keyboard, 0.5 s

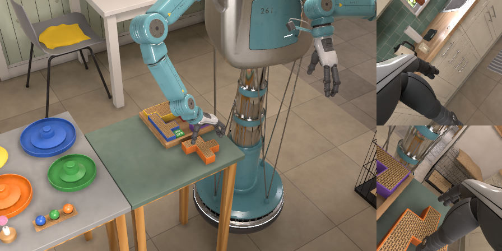R 85 1170 1273, 1 100 -2, 90 0 43, 93, tips 15 -7 124, 22 101 126, 4 101 125. L 410 825 1151, 0 100 0, -31 0 95, 96, tips 15 12 123, 21 -106 124, 4 -106 125. Base. Camera 1237, 1 66 75, 100 -1 0

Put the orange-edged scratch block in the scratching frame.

R> d2 f6 s1 q2
